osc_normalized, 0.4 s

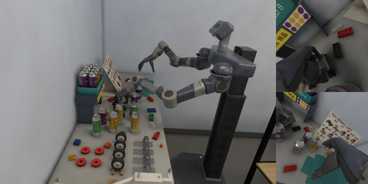R 518 -222 1066, 0 0 -100, 100 0 0, 96, tips 15 -12 123, 21 106 124, 4 106 125, -13 107 122, -28 104 102. L 687 36 872, 1 0 -100, -100 -2 -1, 20, tips 17 -23 107, 17 -70 108, 6 -45 65, -10 -42 58, -21 -41 53. Base. Camera 498 1310 1568, 5 -91 -42, -99 -8 6

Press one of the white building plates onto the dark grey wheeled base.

[0.000, 0.000, 0.000, 0.000, 0.000, 0.000, -1.00, 0.000, 0.000, 0.000, 0.000, 0.000, 0.000, 0.000, 0.000, 0.000, 0.000, 0.000, 0.000, 0.000, 0.000, 0.000, -0.011, 0.009, -0.056, 0.000, 0.000, 0.000, 0.90, 0.000, 0.000, 0.000, 0.000, 0.000, 0.000, 0.000, 0.000, 0.000, 0.000, 0.000, 0.000, 0.000, 0.000, 0.000, 0.000, 0.000, 0.000]
